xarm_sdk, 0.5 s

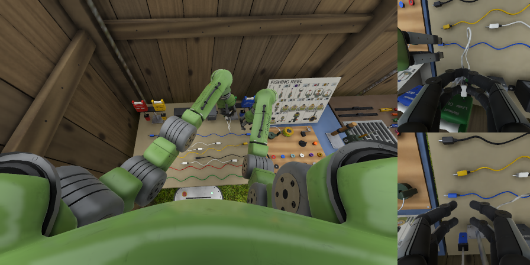R 485 -313 102, 0 0 -100, 0 100 0, 22, tips 19 -19 147, 18 19 147, -18 19 147, -18 -19 147. L 543 -193 164, -2 -30 -95, 1 95 -30, 0, tips 18 3 146, 18 -6 146, -18 -10 145, -18 12 145. Base. Camera 97 -5 815, 44 -2 -90, -4 -100 0
right.set_servo_cartesian([484.5, -313.2, 101.6, 179.8, 0.2, -180.0])
right.set_gripper_position(148)
right.move_thumb(18.8, -19.1, 146.7)
right.move_index(18.4, 18.9, 146.8)
right.move_middle(-18.4, 19.1, 146.8)
right.move_ring(-18.4, -19.2, 146.9)
left.set_servo_cartesian([543.4, -192.5, 163.6, -162.3, -0.9, 179.0])
left.set_gripper_position(0)
left.move_thumb(18.4, 2.8, 146.0)
left.move_index(18.4, -5.7, 146.4)
left.move_middle(-18.4, -10.0, 145.4)
left.move_ring(-18.4, 11.6, 145.1)
base.move(0.0, 0.0, 0.0)

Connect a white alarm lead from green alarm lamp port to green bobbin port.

right.set_servo_cartesian([484.1, -313.0, 101.9, 179.7, 0.2, -180.0])
right.set_gripper_position(149)
right.move_thumb(18.8, -19.2, 146.7)
right.move_index(18.4, 18.4, 146.9)
right.move_middle(-18.4, 19.4, 146.8)
right.move_ring(-18.4, -19.5, 146.9)
left.set_servo_cartesian([553.1, -192.3, 163.2, -162.3, -0.8, 178.9])
left.move_thumb(18.4, -35.4, 114.0)
left.move_index(18.4, 45.9, 95.1)
left.move_middle(-18.4, 40.3, 99.8)
left.move_ring(-18.4, -38.2, 101.0)
base.move(0.1, 0.0, 0.0)
